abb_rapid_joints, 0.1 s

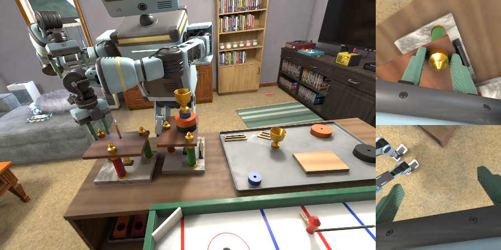R joints 98 61 -36 128 109 -111 8, 361 -266 1140, 12 23 -97, 88 -47 0, 110. L joints 110 -6 -88 55 87 -90 124, 556 -64 951, 0 0 -100, -89 45 0, 37. Torso joints 439. Base. Camera 1020 423 1301, -82 -25 -52, -23 97 -10
T_ROB_R: MoveAbsJ [98.1,60.9,-36.4,128.4,109.3,-111.0,7.9], vmax, fine, tool0;
T_ROB_R: g_MoveTo 110.0;
T_ROB_L: MoveAbsJ [110.2,-5.6,-88.2,55.4,86.6,-90.4,124.1], vmax, fine, tool0;
T_ROB_L: g_MoveTo 37.0;
Set_torso [439.1];
Set_base [0.0,0.0,0.0];

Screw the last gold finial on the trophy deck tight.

T_ROB_L: MoveAbsJ [110.2,-5.6,-88.2,55.5,86.7,-90.4,124.0], vmax, fine, tool0;
T_ROB_L: g_MoveTo 24.0;
